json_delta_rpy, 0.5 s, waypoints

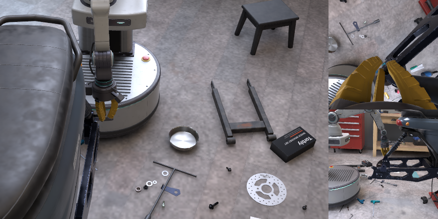R 557 73 464, 15 1 -99, 86 -50 13, 13. Camera 1754 232 1654, -72 3 -69, 0 100 5

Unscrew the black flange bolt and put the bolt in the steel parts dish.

{"arm": {"position": {"x": 0.4, "y": 27.9, "z": -0.3}, "rotation": {"roll": 0.5, "pitch": -0.3, "yaw": 0.4}, "grip": 0.04}}
